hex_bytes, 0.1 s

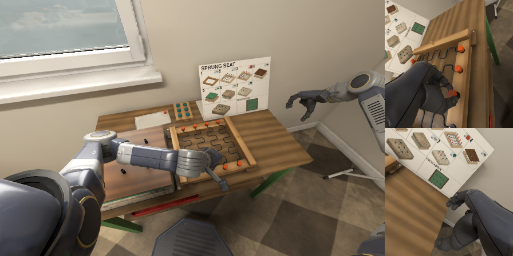R 467 438 463, 0 100 0, -25 0 97, 72, tips 15 3 125, 23 90 126, 6 91 126, -10 40 66, -21 39 60. L 79 555 245, 0 100 0, -68 0 -73, 5, tips 16 -32 125, 16 -61 126, 7 -44 66, -10 -42 59, -22 -41 54. Base. Head 11 50. Camera 610, 0 77 64, 100 0 0

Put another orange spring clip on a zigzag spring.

8008008008008008003E18008008008008008008008008008008008008008008007FA7FC814800800800FFF800800800800800800800800800800800800800800800800800800800800
